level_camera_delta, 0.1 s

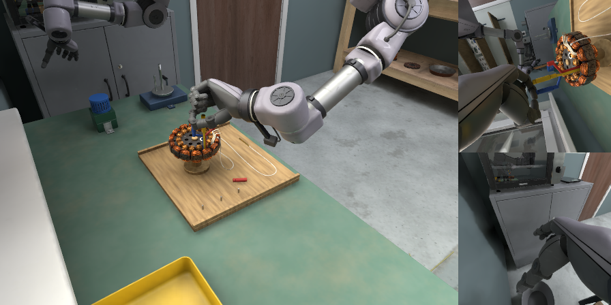R -635 414 1152, -57 82 6, 10 0 99, 96, tips 15 -12 123, 26 105 124, 5 106 125, -16 106 122, -40 102 103. L -92 352 611, -92 37 -15, 23 17 -96, 0, tips 16 -38 108, 21 -51 106, 5 -44 74, -11 -40 66, -27 -38 60. Base. Camera 556, 0 58 81, 100 0 0

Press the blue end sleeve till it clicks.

R500500502500500500500i500500500m500500500r500500500 L501507503500499500500t500500500i501491506m500500500r500500500l500500500 B500500500
